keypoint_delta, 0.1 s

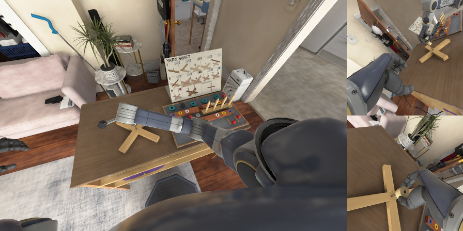R -230 547 331, 2 100 1, -48 0 88, 25, tips 15 25 124, 24 64 125, 7 66 125, -11 42 56, -22 41 51. L -557 426 107, 21 91 35, -48 41 -78, 56, tips 15 -11 125, 21 -82 126, 4 -82 125, -13 -83 122, -27 -84 109. Base. Head -19 56. Camera 670, 0 83 56, 100 0 0

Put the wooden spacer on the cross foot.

R500503500492501512506501486t501514496i499493498m500493498r500500500l501499501 L500500500t500500500i500500500r500500500l500500500 B500500500 E500500
